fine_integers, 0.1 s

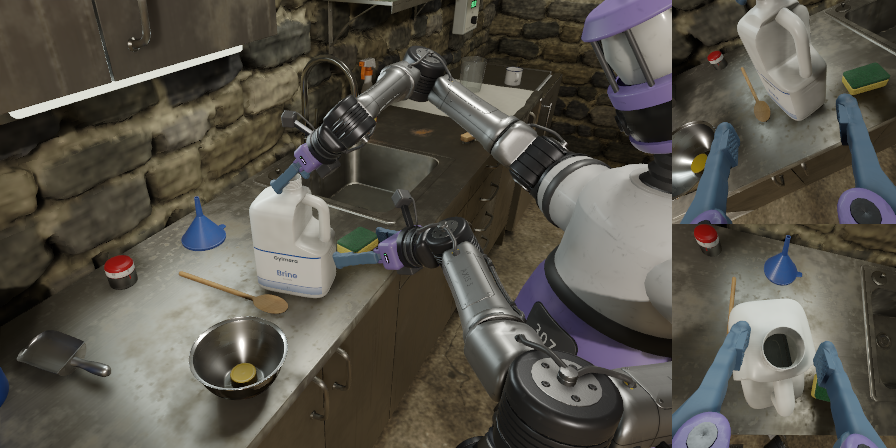R 520 -402 267, 43 -54 -72, -78 -62 0, 68. L 423 -219 202, 46 -77 -44, -86 -52 0, 100. Camera 634 483 715, -19 -82 -53, -97 23 -1
52024,-40243,26695,23858,-11455,9578,6775,42330,-21942,20161,20069,-11326,12460,10000

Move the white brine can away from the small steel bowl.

52362,-40611,26037,23867,-11430,9596,6775,42320,-21940,20170,20066,-11330,12468,10000
